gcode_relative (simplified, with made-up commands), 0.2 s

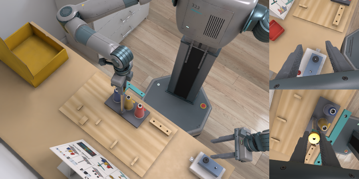R 477 -213 300, 2 0 -100, -99 -11 -2, 27. L 519 277 260, 20 -54 -82, -94 -35 0, 58. Camera 969 92 1403, -42 -20 -89, -48 88 2

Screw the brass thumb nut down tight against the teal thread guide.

T1 G91 G1 X0.0 Y0.0 Z0.0 A0.0 B0.0 C0.0 S0.0
